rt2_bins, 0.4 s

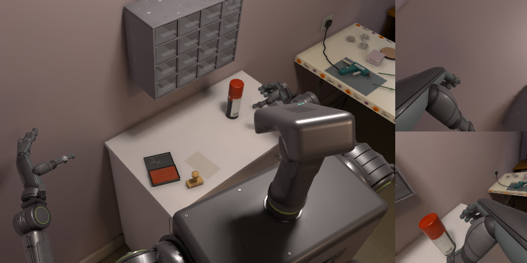R 706 -534 148, 60 49 -63, 63 -78 0, 90, tips 18 2 148, 25 110 149, 5 110 149, -15 111 145, -32 108 129. L 713 289 283, 57 -82 -9, -79 -52 -31, 114, tips 18 13 147, 25 -124 148, 5 -124 149, -15 -125 145, -33 -123 122. Camera -179 347 1209, 57 -38 -73, -51 -86 5

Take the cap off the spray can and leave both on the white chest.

0 133 129 123 130 126 130 54 128 128 128 128 128 128 128 128 128 128 128 128 128 128 128 128 128 128 128 128 128 0 128 128 128 128 128 128 128 128 128 128 128 128 128 128 128
